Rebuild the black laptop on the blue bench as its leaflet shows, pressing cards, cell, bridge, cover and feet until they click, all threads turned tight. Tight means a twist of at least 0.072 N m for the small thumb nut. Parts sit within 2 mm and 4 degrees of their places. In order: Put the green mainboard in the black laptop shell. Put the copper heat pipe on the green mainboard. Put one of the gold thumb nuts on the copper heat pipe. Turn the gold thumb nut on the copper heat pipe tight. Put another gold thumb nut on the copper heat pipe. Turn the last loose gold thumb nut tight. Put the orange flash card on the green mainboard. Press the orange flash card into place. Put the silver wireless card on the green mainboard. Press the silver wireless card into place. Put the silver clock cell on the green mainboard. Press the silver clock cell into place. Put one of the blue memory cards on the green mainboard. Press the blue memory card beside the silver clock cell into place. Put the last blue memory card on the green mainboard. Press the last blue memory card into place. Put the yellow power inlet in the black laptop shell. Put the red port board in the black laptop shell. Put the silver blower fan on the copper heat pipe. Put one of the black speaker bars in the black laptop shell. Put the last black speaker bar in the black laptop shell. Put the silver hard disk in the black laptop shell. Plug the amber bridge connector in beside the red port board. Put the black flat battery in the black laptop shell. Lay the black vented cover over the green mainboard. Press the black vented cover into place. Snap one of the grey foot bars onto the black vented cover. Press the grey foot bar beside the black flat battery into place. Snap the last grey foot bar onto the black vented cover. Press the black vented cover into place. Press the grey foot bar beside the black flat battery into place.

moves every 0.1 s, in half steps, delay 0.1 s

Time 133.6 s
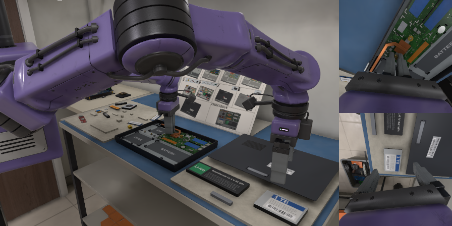C520 R559584378500600500552500585094e495505329 L495605482500600500457500410011e421548516

hold
hold
hold
L502502499500502500510
L502502499500500500506
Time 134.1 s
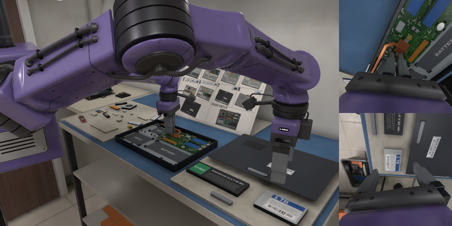C520 R559584378500600500552500585094e495505329 L495605482500600500456500410010e421548516

hold
L501502497500500500500
L503496497
L501486497
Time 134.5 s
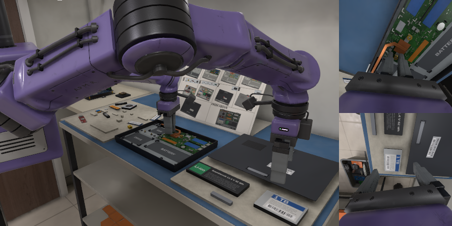C520 R559584378500600500552500585094e495505329 L494605482500600500456500410016e421548516

L500472500
L497462503
L493460510500492500500e477482523
L488466516501482502500e470486526
